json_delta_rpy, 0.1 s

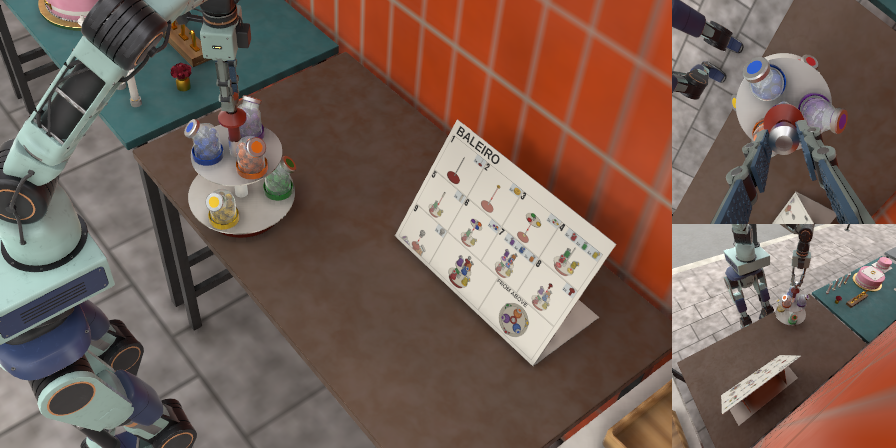R 476 99 335, 0 1 -100, 67 74 0, 32. Base. Camera -137 -1107 1463, 39 53 -75, 81 -59 0

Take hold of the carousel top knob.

{"arm": {"rotation": {"roll": -0.2, "pitch": -0.1, "yaw": -11.1}, "grip": 0.16}}
